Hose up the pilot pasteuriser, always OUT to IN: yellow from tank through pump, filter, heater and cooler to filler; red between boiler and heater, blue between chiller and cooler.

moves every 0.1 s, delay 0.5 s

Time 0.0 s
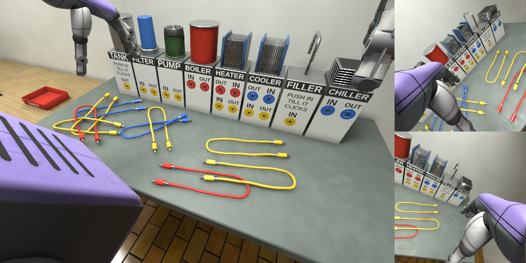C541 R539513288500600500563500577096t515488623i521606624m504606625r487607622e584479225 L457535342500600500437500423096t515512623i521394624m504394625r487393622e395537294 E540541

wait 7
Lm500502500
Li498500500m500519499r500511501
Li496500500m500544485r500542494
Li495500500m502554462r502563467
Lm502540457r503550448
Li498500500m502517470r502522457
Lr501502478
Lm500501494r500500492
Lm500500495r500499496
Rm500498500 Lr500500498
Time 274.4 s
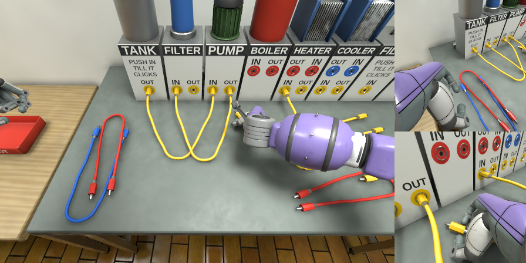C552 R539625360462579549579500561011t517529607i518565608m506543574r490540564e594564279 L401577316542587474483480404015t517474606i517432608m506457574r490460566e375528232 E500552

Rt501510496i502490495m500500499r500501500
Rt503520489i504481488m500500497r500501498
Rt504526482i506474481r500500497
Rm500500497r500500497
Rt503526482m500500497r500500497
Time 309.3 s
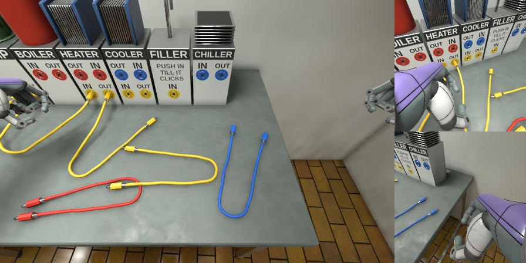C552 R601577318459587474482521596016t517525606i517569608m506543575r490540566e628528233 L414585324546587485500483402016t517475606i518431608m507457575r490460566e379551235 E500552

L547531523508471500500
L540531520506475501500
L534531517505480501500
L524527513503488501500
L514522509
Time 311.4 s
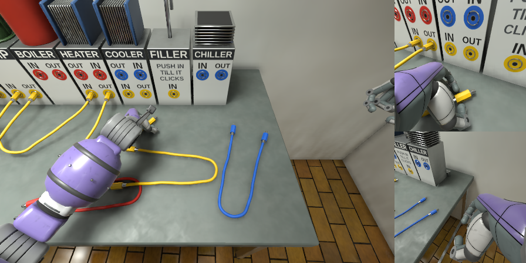C552 R601577318459587474482520596016t517525606i517569608m506543575r490540566e628528233 L460625353538585537569500428016t517475606i518431608m507457574r490460566e421594252 E500552

Li500505500
Lt500499500i500505500
Lt500498500i500505500
Lt500497500i500500499
Lt501496498i501505497
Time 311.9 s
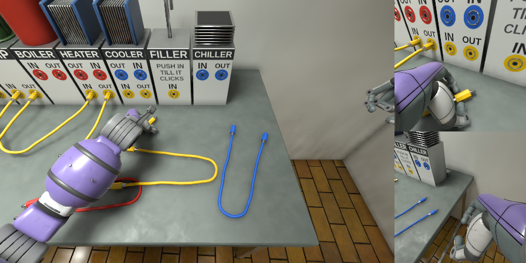C552 R601577318459587474482520596016t517525606i517569608m506543575r490540566e628528233 L460625353538585537569500428009t517470606i518436608m507457574r490460566e421594252 E500552

Lt502486493i503515492m500500498r500500498
Lt503477486i505523485m500500497r500500497
L500502500t504474483i506524482m500500497
Lm500500497r500500497
Li506524482m500500497
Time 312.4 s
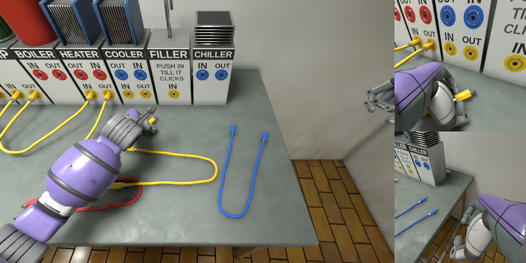C552 R601577318459587474482520596016t517525606i517569608m506543575r490540566e628528233 L460625353538585537569500428005t517468606i518439607m507457574r490460566e421594252 E500552

Lm500500497r500500497
Lt502475484i506525482m500500497
L500497500m500500497r500499497
L499490500
L497480500500498501500t503476485i506525483m500500497r500499497
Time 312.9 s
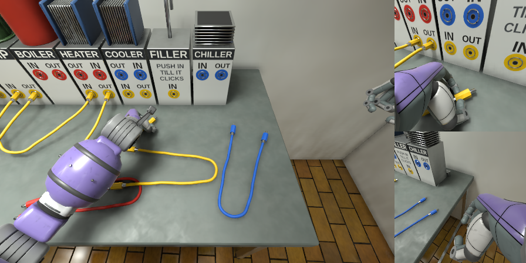C552 R601577318459587474482520596016t517525606i517569608m506543575r490540566e628528233 L460625353538585537569500428002t519466605i518441607m507457569r490459562e421594252 E500552

L494473499499495501500t502480488i505522486m500500497e497495508
L489470499498489502500t502484491i504518489r500499498e501495512
L483472499496481504500t501488494i503514492m500499498r500499498e510497517
L480477500494476504500t501487493i503515491e518497522
L479485503493474504500t502484491i504518489m500498500e520496524
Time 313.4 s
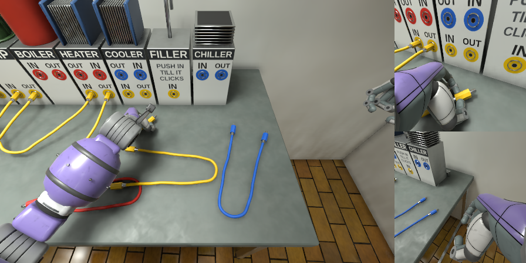C552 R601577318459587474482520596016t517525606i517569608m506543575r490540566e628528233 L459621353537585537570500429002t518465606i518441608m507457565r490458558e421593252 E500552

L479492506493474503500t502481489i504520487e521493526
L479498510492474503500t502478487i504522485
L481503515493476502500t503476485i505524483
L484510522494479502500t504474483i506526480r500500501
L488513524495486501500
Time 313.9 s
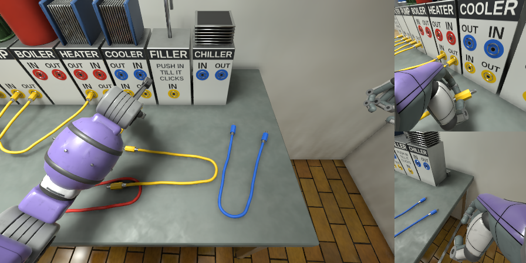C552 R601577318459587474482520596016t517525606i517569608m506543575r490540566e628528233 L450608353519590540590500457003t518466606i519441608m507455562r490457555e426591262 E500552

L494513522498494501500
L497510515
L499505507
hold
hold
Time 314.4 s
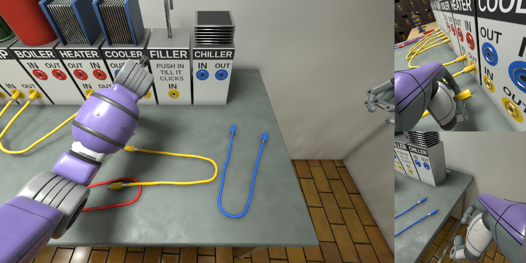C552 R601577318459587474482520596016t517525606i517569608m506543575r490540566e628528233 L440611361502595533600500495003t518466606i518441608m507454562r490457556e438584276 E500552

hold
L500500502
L500499505
L500499506
L500500506
L500499506
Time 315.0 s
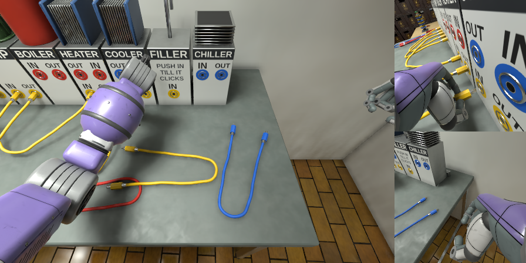C552 R601577318459587474482520596016t517525606i517569608m506543575r490540566e628528233 L439614366501594533600500496003t518466606i518441608m507454562r490457556e440583278 E500552

L500499505
L500500503
hold
hold
L501500504501500500500
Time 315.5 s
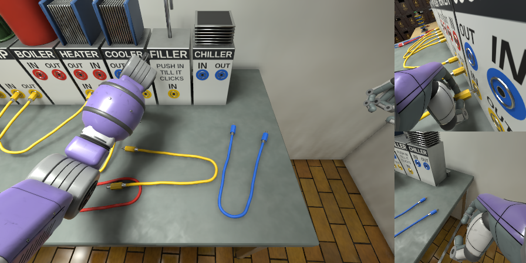C552 R601577318459587474482520596016t517525606i517569608m506543575r490540566e628528233 L439614369501594533600500496003t518466606i518441608m507454562r490457556e441581281 E500552

L503500507502501500500
L504499509
L505498510502502499500
L507498510
L508498512501501500500
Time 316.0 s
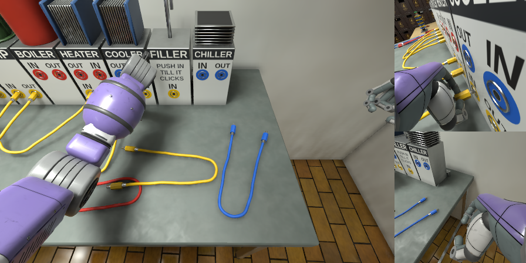C552 R601577318459587474482520596016t517525606i517569608m506543575r490540566e628528233 L439614369501594533600500496003t517466606i518441608m507454562r490457556e441580281 E500552

L509497514
L509497515
L508497514
L508497513
Lt506478486
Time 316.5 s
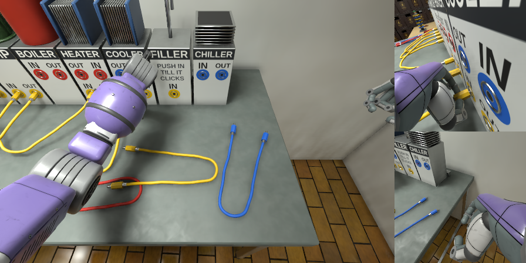C552 R601576318459587474482520596016t517525606i517569608m506543575r490540566e628528234 L440614372501594535600500496002t517464605i518440608m507454562r490457556e443579283 E500552

hold
L507497513
L506497514501503500500
L505498514
L506497512501503500500
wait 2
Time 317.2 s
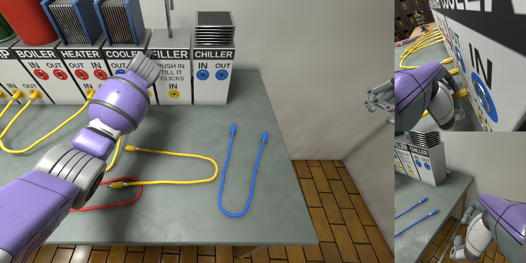C552 R601576318459587474482520596016t517525606i517569608m506543575r490540566e628528234 L441614373501594535600500497001t514462603i518437609m507454562r490457556e444578284 E500552

hold
L500498505
L495499500
L494500498
L495500497500501500500
L496500497
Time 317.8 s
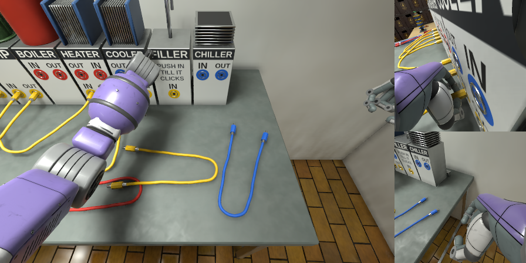C552 R601576318459587474482520596016t517525606i517569608m506543575r490540566e628528234 L440614374501594535600500496001t513461603i517437609m507454562r490457556e444578285 E500552

hold
hold
hold
L498500499t503482489i505522486
L500500500t501493497i502509496
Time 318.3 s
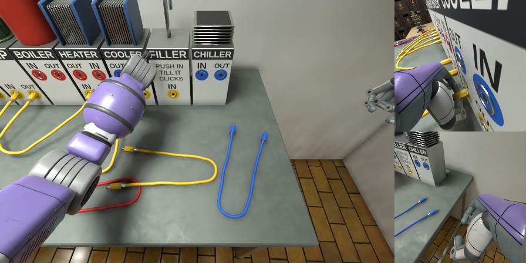C552 R601577318458587474482520596016t517525606i517569608m506543575r490540566e627528233 L439614372502593537600500494002t516463605i518439609m507454562r490457556e441580281 E500552

Lt501500500i500499500
Lt501501500
L500500500t500501500i499498499
L500499500t500502501i500498499
L500495497t500506502i500495499m500501502r500501501e494500499
L499489492t500510502i499493499m500502506r500501505
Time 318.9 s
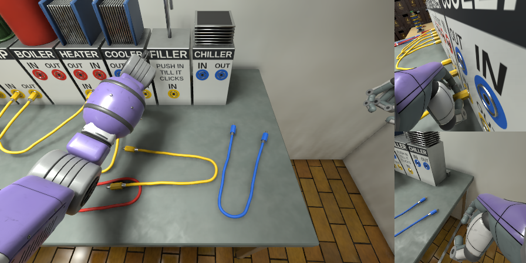C552 R601577318459587474482520596016t517525606i517569608m506543575r490540566e628528233 L439614372502593536600500494003t516465605i518439610m507454562r490457556e442580282 E500552

L498481486t500507501i499496499m500502507r500503506
L496474480500501500500t501503499m500501507r500502507
L490469472500508499500t501500499m499500506r500501505
L484466467500516498500i500501500
L481471467500523497500r500500502
L480478471500528496500m500500501e453501467
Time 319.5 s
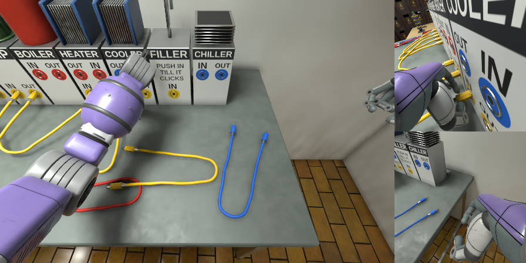C552 R601576318459587474482521596016t517525606i517569608m506543575r490540566e628528233 L439610370502593536600500494015t516474607i517431608m507456567r490458559e439581280 E500552

L480484476499530496500e454496467
L481486479499530496500e459493469
L481489481499529496500e463491470
L481490482499529496500
L481491482498529496500
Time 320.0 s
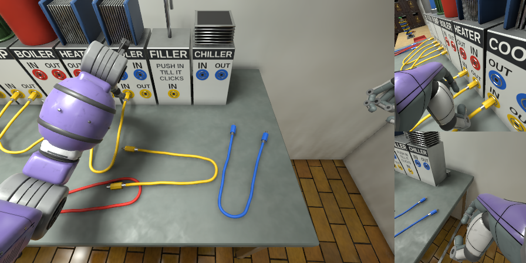C552 R601576318458587474482520596016t517525606i517569608m506543575r490540566e628528233 L433595355515593535595497469016t517475606i517431608m506457574r490460566e420585266 E500552

L481492483498529496500
L480492483498530496500
L480492482497530496500
L480492481497529496500
L478491479497529497500
